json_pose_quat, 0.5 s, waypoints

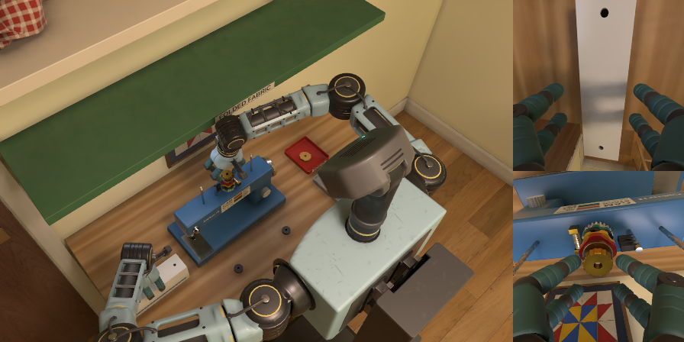R 521 1 251, 24 -1 -97, 11 99 1, 35, tips 18 -26 131, 19 26 131, -19 25 131, -19 -25 131. L 447 348 104, 16 0 -99, -99 0 -16, 72, tips 19 44 131, 19 -44 131, -19 -44 131, -19 44 131. Base. Camera -141 444 1349, 44 -38 -81, -65 -76 0
{"right": {"position": [0.521, 0.001, 0.251], "rotation": [0.119, 0.056, 0.991, 0.001], "gripper": 0.035, "thumb": [0.018, -0.026, 0.131], "index": [0.019, 0.026, 0.131], "middle": [-0.019, 0.025, 0.131], "ring": [-0.019, -0.025, 0.131]}, "left": {"position": [0.447, 0.348, 0.104], "rotation": [0.057, -0.705, 0.704, -0.060], "gripper": 0.072, "thumb": [0.019, 0.044, 0.131], "index": [0.019, -0.044, 0.131], "middle": [-0.019, -0.044, 0.131], "ring": [-0.019, 0.044, 0.131]}, "base": [0.000, 0.000, 0.000]}

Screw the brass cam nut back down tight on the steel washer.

{"right": {"position": [0.510, 0.020, 0.248], "rotation": [0.098, -0.562, 0.821, -0.020], "thumb": [0.019, -0.026, 0.131]}, "left": {"thumb": [0.018, 0.044, 0.131], "index": [0.019, -0.045, 0.131]}}
